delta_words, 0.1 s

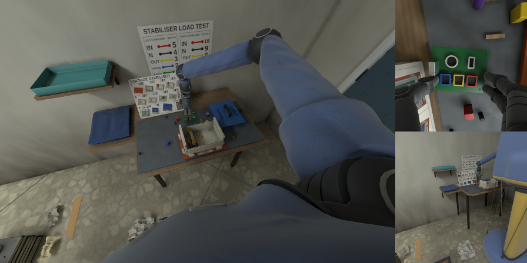R -80 762 745, 0 100 0, 16 0 -99, 99, tips 0 -61 176, 15 60 178, -15 60 178. Base. Head -17 53. Camera 1582, 0 80 60, 100 0 0

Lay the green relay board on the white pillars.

R left 1 down 4 tipaway 0 open 1t500500500 B500500500 E500500
